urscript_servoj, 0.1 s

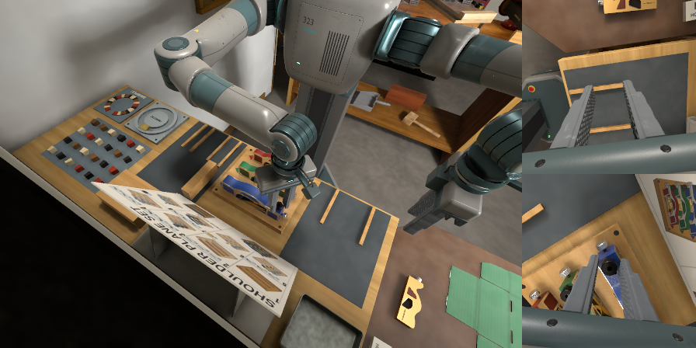R joints 89 2 -89 84 -91 90 -147, 577 115 86, 0 0 -100, 77 -64 -1, 29. L joints 113 70 -105 118 -80 92 -44, 492 407 169, 0 0 -100, 100 -2 0, 40. Torso joints 718. Base. Camera 870 211 649, -51 -28 -81, -51 86 3
servoj([1.5568, 0.0278, -1.5594, 1.4744, -1.5847, 1.5738, -2.5735]) # right
rq_move(198) # right
servoj([1.9784, 1.2202, -1.8397, 2.0619, -1.3970, 1.6046, -0.7621]) # left
rq_move(176) # left
set_torso([0.718])
set_base([0.000, 0.000, 0.0000])

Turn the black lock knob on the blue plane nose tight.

servoj([1.5584, 0.0271, -1.5619, 1.4800, -1.5906, 1.5730, -2.5586]) # right
rq_move(255) # right
set_base([0.000, 0.000, -0.0001])
